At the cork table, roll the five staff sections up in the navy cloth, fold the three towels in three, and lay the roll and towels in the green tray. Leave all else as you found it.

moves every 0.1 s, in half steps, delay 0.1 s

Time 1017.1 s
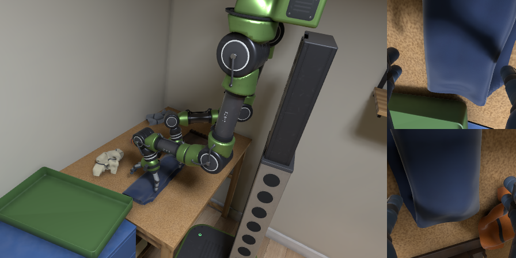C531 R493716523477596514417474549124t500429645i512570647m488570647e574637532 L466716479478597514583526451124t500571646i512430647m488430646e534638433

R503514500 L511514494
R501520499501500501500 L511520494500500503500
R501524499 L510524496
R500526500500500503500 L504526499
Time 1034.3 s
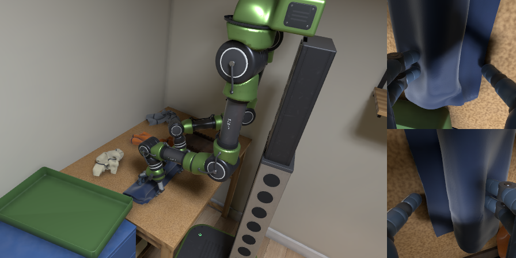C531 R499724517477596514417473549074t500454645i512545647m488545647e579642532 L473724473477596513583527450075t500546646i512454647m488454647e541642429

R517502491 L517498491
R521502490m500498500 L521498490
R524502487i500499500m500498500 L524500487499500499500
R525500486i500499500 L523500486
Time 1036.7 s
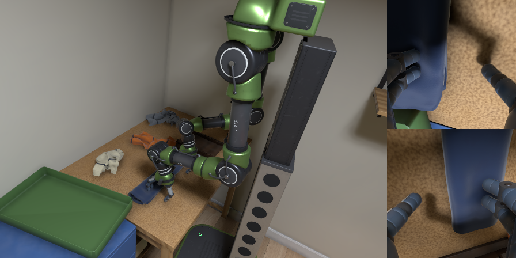C531 R509717512474596509417473549074t500454645i512545646m488545647e589642535 L484724467479597512583524450075t500546646i512455647m488454647e550641423

R509462568479490530500m500501500
R513466578479488530500
R516472583479490530500
R517478585480490531500
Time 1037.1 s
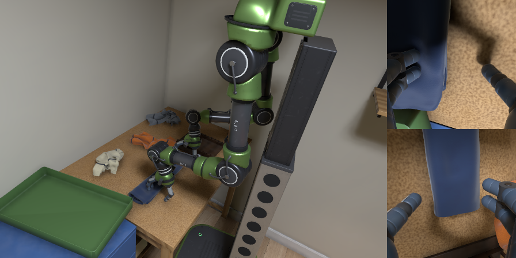C531 R509711523458591494419466548074t500454645i512545646m488545647e602640533 L484724467479597512583525450075t500546646i512455647m488454647e550641423

R519484583480490531500
R519490575480488528500
R517496568479488527500
R517502562479486524500
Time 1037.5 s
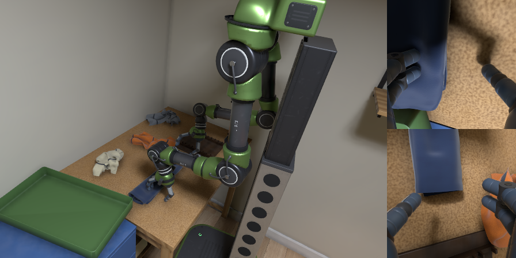C531 R512708537444580480423458548074t500454645i512545646m488545647e606638522 L484724467479597512583525450075t500546646i512455647m488454647e550641423

R516504558477484523500
R514504556476482521500
R514506554473482521500
R514508554473482521500
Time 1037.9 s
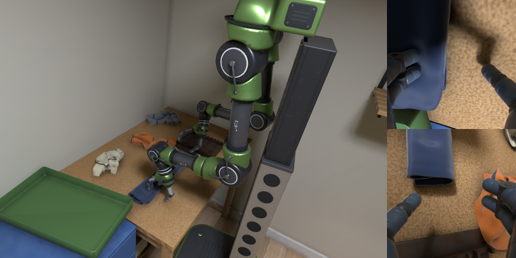C531 R515708548436566461424454547074t500454645i512545646m488545647e595640518 L484724467479597512583525450075t500546646i512455647m488454647e550641423

R516512552476484521500
R516514549480484523500
R516516544483486523500
R516518538486486523500
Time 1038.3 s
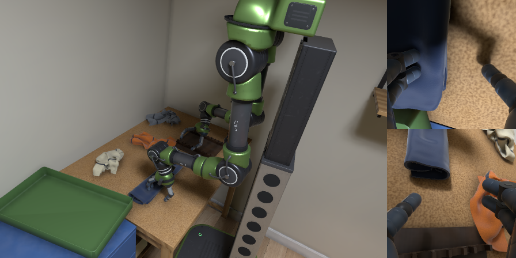C531 R517711556432550447427450546074t500454645i512545646m488545647e585642526 L484724467479597512583524450075t500546646i512455647m488454647e550641423

R514518534487488518500
R511516525490490513500
R507512516493494507500
R504506507496496504500
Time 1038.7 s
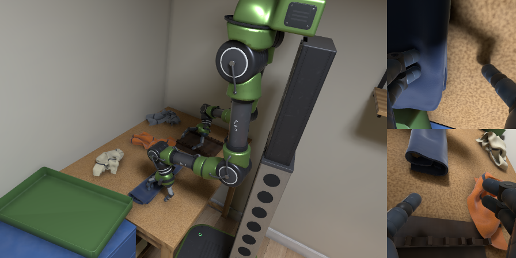C531 R519713561431540440429446545074t500454645i512545646m488545647e580642533 L484724467479597512583524450075t500546646i512455647m488454647e550641423

hold
hold
hold
hold
hold
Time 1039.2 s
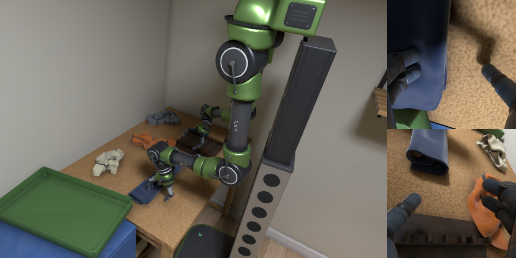C531 R519714561432539438429446545074t500454645i512545646m488545647e579642535 L484724467479597512583524450075t500546646i512455647m488454647e550641423

hold
hold
hold
hold
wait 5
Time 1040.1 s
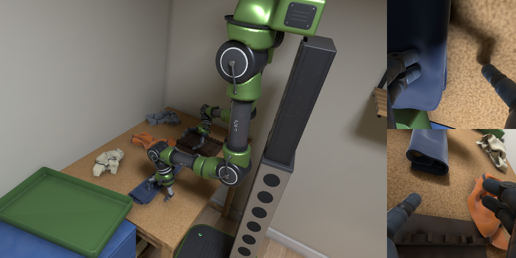C531 R519714561432539438429446545074t500454645i512545646m488545647e579642535 L484724467479597512583524450075t500546646i512455647m488454647e550641423

R501496496503502497500
R500494492506504494500
R498488482510506490500 L503500497
R496482473513510487500
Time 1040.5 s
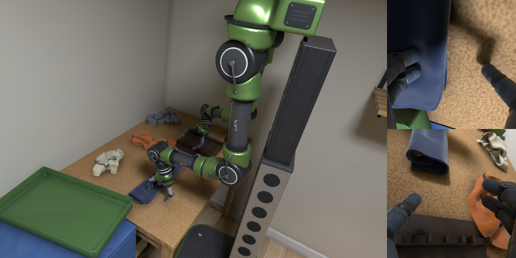C531 R519713561432542440428447545074t500454645i512545646m488545647e580642534 L484724467479597512583524450075t500546646i512455647m488454647e550641423

R494480463517512483500
R493480456520514480500 L503500497
R493480453521516479500
R493482451520518477500 L504500499
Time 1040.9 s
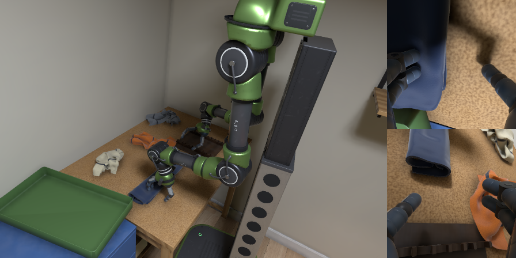C531 R517710554433557451425451545074t500454645i512545646m488545647e588641522 L484724466479597512583524450075t500546646i512455647m488454647e550641422

R493486451521518479500 L504498499
R491488449521516479500
R493492448521516479500
R491492446521516479500 L501500499
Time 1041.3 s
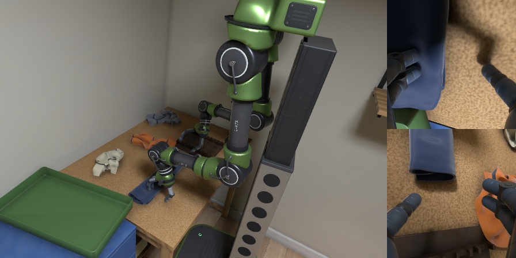C531 R516708547437569464424455546074t500454645i512545646m488545647e596640517 L485724466479597512583525450075t500546646i512455647m488454647e550641422

R491494446520516477500 L501500499499500499500
R490496445520516477500
R490500442520514477500
R491504435520512477500
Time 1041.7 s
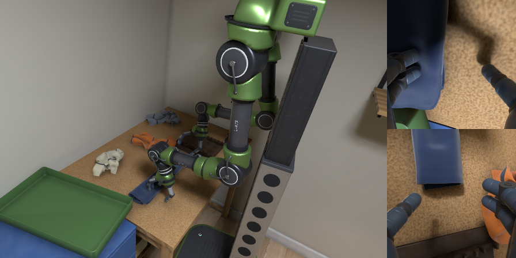C531 R514708536447583481422460548074t500454645i512545646m488545647e607638521 L485724466479597512583524450075t500546646i512455647m488454647e550641422

R488508429520510477500
R487514422518508479500
R487520419517508477500
R488524421517508477500
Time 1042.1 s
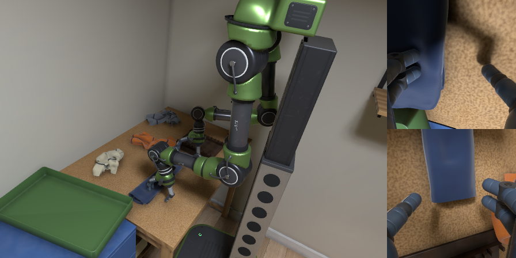C531 R512710526456590493420465548074t500454645i512545646m488545647e608638529 L485724466479597512583524450075t500546646i512455647m488454647e550641422

R488528427518508476500
R488532435518508476500 L501500499500500497500
R490536448518508476500
R493538462515508476500
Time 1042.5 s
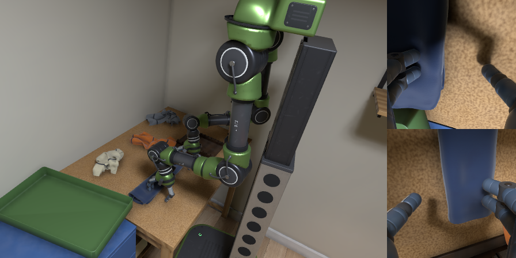C531 R510716513471595507418471549074t500454645i512545646m488545647e595641536 L485724466480597512584523450075t500546646i512455647m488454647e550641423

R497540477510506482500 L500502500497500497500
R499540490503502486500 L501502501496500496500
R501534499 L501502501497500494500
R501526501497500494500 L503502500497500494500
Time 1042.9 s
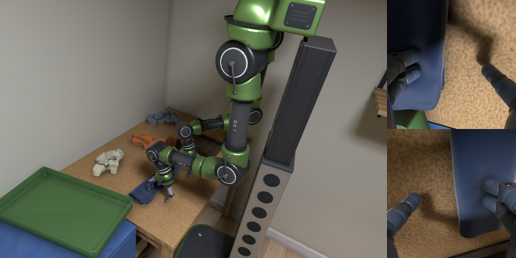C531 R510723510480597512416477550074t500454645i512545646m488545647e586642534 L485725466482598510584521450075t500546646i512454647m488454647e548641424

hold
hold
R501504499i500501500
hold
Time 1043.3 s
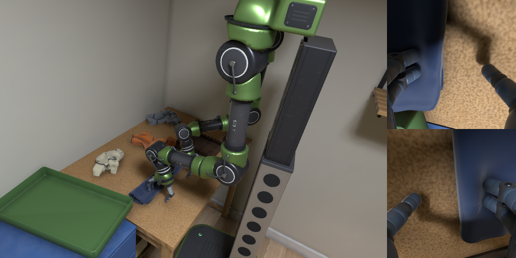C531 R510725510481598511416478550075t500454645i512545646m488546647e585642534 L485725466483598510584519450075t500546646i512454647m488454646e548642424

Rm500499500
Ri500500501
hold
R499502501 L499502501i500501500
R496502504 L494502503
R490502507 L490500507
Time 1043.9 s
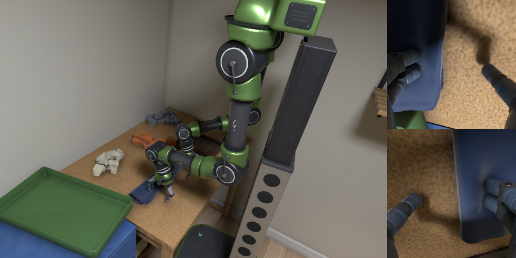C531 R510725510481598511416478550075t500454645i512546647m488546647e585642534 L485725466483598510584519450075t500546646i512454647m488454646e548642424

R484500510m500498500 L484500510
R482500513499500499500 L479500513499500499500m500501501
R477500514 L477502514
R476502516 L477500514
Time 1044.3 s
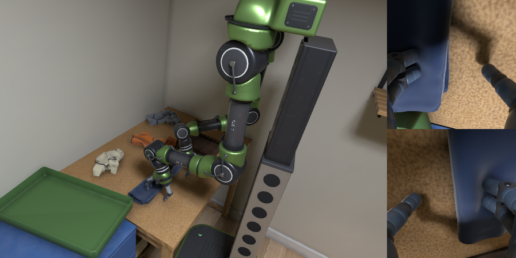C531 R508725511481598511416478550073t500454645i512544647m488544646e584642533 L482725468484598510584519450075t500546646i512455646m488455647e545642426

R476502516m500501500 L477500514499500499500
R476502516499500499500i500504500m500502501 L476500516
R476502516m500503501 L476502516m500499500
R476504516499500496500i500505500m500504501 L476502516i500499500
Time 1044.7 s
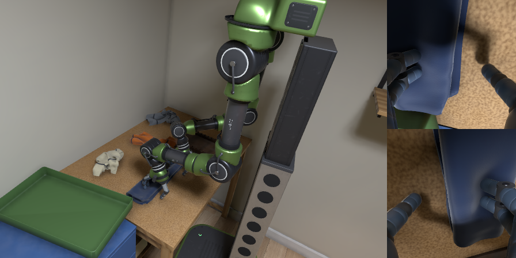C531 R504724514482598511416479550072t500454645i512542647m488543646e580642533 L478724470484598509584518450074t500546646i512456646m488456647e541642428

R476506516i500505500 L475502514499500499500i500498500
R475506517 L475502514i500498500m500499499
R476504516m500501500 L476500516
R479502516 L477500514500500497500i500499500
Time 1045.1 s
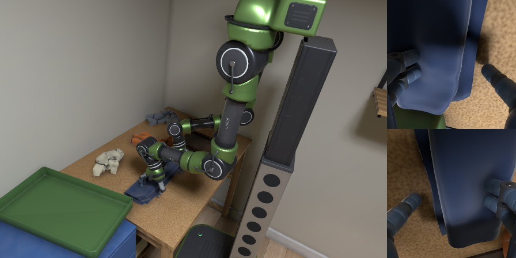C531 R499724516482598511416480550076t500454645i512547646m488547647e576642532 L474725472484598509584518449075t500546646i512455646m488455647e537642431

R479502516497500497500m500499500 L479500513
R480502514i500499500 L477500514
R477500514 L477502514m500497501
R476500513i500499500m500499500 L477502514
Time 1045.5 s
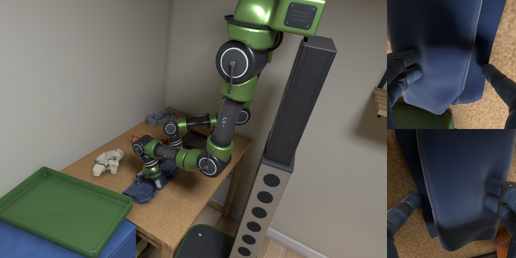C531 R496725519484598510416481550076t500454645i512548647m488547647e572642532 L470724475485599509585517450074t500546646i512455646m488456646e533642434

R476500513i500499500m500499500 L477504514
R476500513499500499500i500499500 L477504514
R477500514i500499500 L479504513i500499501m500498501
R480500514i500499500 L483504511
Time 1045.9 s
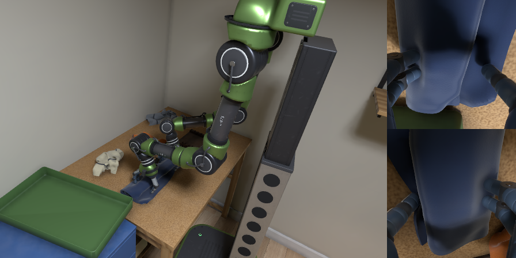C531 R491725521484598509416482550075t500453645i512546646m488545647e567641532 L466724477485598509585517450075t500546646i512454646m488454646e529642437

R484500510 L486502509
R490500507501500499500 L490502507499500499500
L494502503m500500501
hold
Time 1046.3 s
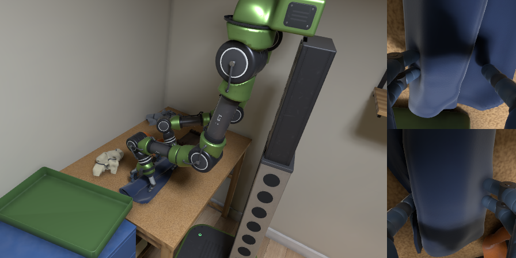C531 R488725523485598509416483551075t500453645i512545646m488545647e564641532 L463725479485599509585517449076t500546646i512453647m488453647e526641439

Rt500501500 Li500501500
R500500500
hold
Lm500500499
hold
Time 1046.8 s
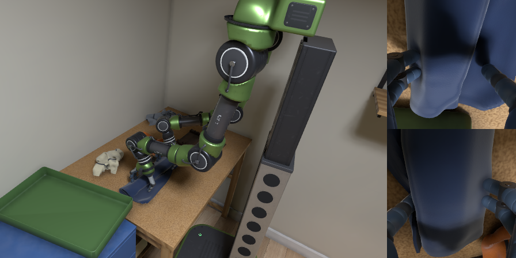C531 R488725523485598509415483551075t500453645i512545646m488545647e563641532 L463725479485599508585517449076t500546646i512454647m488454647e525641439

hold
R500498500500500503500t500502500 L503500500500500500500i500501499
R501498499503500506500 L503500500501500501500
R504496499504500510500 L504498499503500506500m500500501
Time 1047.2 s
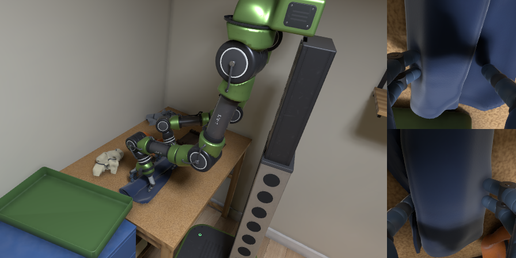C531 R488725523485598509416482551075t500453645i512545646m488545647e564641532 L463725479485599508585517449075t500546646i512455646m488454646e526641439

R507496496507500513500 L504498499506500508500
R511494494510500516500 L506496497507500510500
R514494491511500517500 L507494496506500511500
R517492491510500518500 L507492496506500511500
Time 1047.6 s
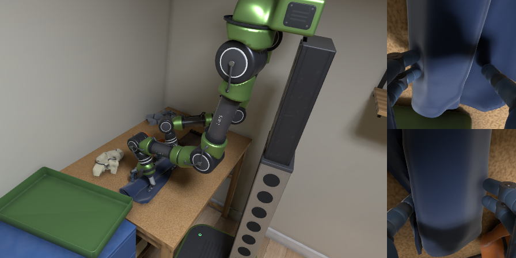C531 R489724523477596514417474550074t500454645i512545646m488545647e570642532 L463724479481597512584523450075t500546646i512455646m488454647e529642436

R524490487509500517500 L510492496507500513500i500500501
R534490483509500514500 L510492496509500514500
R544490476506500511500t500499500 L513492493509500514500
R549492473504500510500 L513490493507500513500
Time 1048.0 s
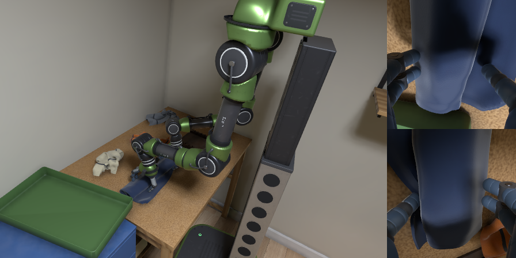C531 R493723521469593519420463548074t500454645i512545646m488545647e580642533 L464723479473595515582531451075t500546646i512455647m488454647e535642432

R545492474504500507500 L513492493507500510500
R535494479503500506500 L510494496504500507500
R523496486
hold
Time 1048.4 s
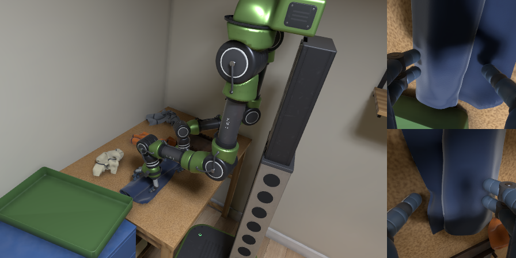C531 R499721516465591521422459547074t500454645i512545646m488545647e586642534 L466722478468593519580537452075t500546646i512455647m488454647e539642430

hold
hold
hold
R497494500t500493500i500507500m500507500 L501494499t500508500i500492500m500492500
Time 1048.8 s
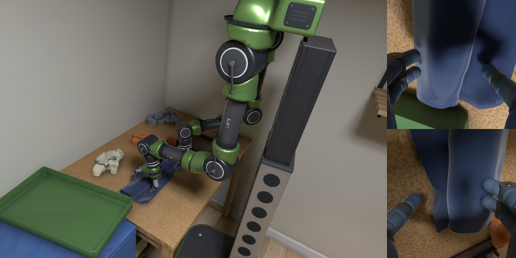C531 R500722516465591521422459547074t500454645i512545646m488545647e587642534 L466722478468593519580537452075t500546646i512455647m488454647e539642430

R493490501t500484500i500516500m500516500 L497490497t500516500i500483500m500484500
R484488501t500478500i500523500m500523500 L493488496501500501500t500522500i500481500m500482500
R479488502t500485500i500518500 L491488494t500517499i500483499m500483499
R475492500t500490499 L491490492t500510499
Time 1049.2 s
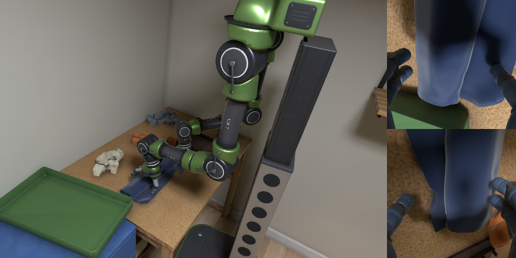C531 R499720516465591521422459547104t500439646i512560647m488560647e586642534 L465721477468593519580537452104t500561646i512440647m488440647e540642430

R473494499t500496500 L491492489
R470496499500500497500 L490494487t500501500
R467496499m500501500 L490494487500500503500
R467496499 L490496487
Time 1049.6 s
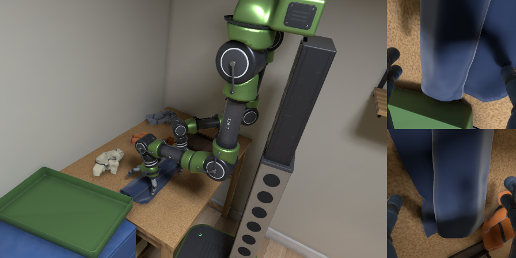C531 R494719516465591521422459547123t500429645i512570647m488569647e582642533 L463719476467592519579538453124t500571645i512431647m488430647e540642430

R467496499 L490496487
R472494500 L491496489
R475496500 L491494492
R479498502 L493498496
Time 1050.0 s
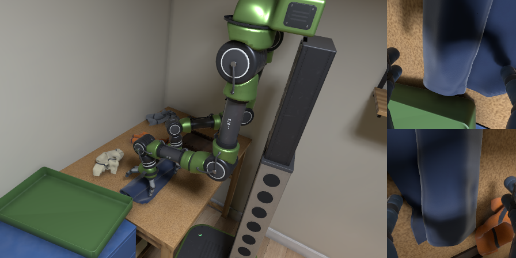C531 R488719516466592521421460547124t500429646i512570647m488570647e575642531 L461719474466592520579539453123t500571645i512431647m488430646e539642430

R484502501 L494502497
R489508503 L494508500501500501500
R492512503 L494510500
R494514503 L494512503
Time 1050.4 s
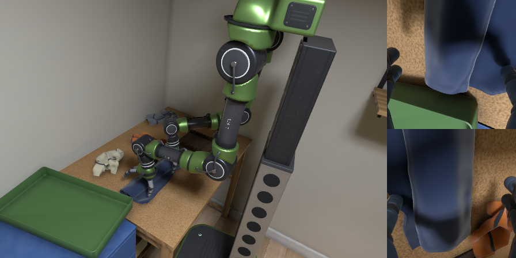C531 R485719516466592521421460547124t500429646i512570647m488570647e572642531 L460719473466592520579539453123t500571645i512431647m488430646e539642430

R497516503 L497512503
R500512503 L499512501
R501510501 L499510501
hold
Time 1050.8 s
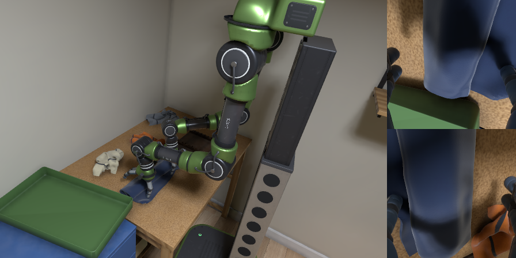C531 R484722517466592521421460547125t500428645i512570647m488570647e571642531 L459721474466592520579539453124t500571645i512431647m488430646e538642431

R501506501500500500500
hold
hold
L503502500t500499501
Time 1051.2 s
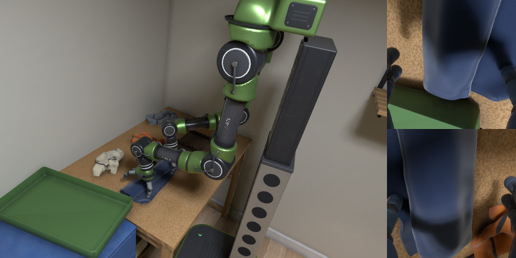C531 R484722517467592520421462547124t500429646i512570647m488570647e570642531 L459722474467592520579539453124t500572645i512431647m488430646e537642431

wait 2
R503506500 L503504500
hold
L503506500
R504506499 L504506499t500499500
R507506499 L508506497
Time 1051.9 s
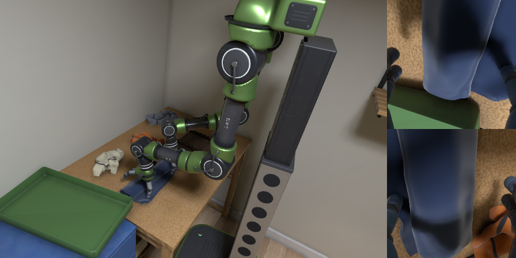C531 R484722517467592520421462547124t500429646i512570647m488570647e570642531 L459722474467592520579539452124t500571646i512431647m488430646e537642431

R516506496t500499499 L514506494t500499500
R523506494 L521504493
R532506490 L530504490t500501500
R541506487t500494498 L538504487501500501500
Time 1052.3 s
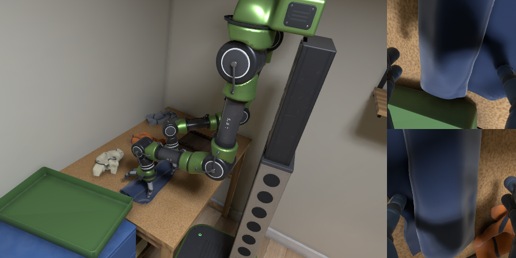C531 R486722516467592520421461548119t500434647i512570647m488570647e572642531 L461722473467592520579539452118t500566647i512431647m488430646e539642430

R547506487t500492498 L545506486t500506498
R548506486t500490497 L547506484t500509497
R549506484t500488497 L545506483t500511497
R548508483t500486496 L545504483t500512496
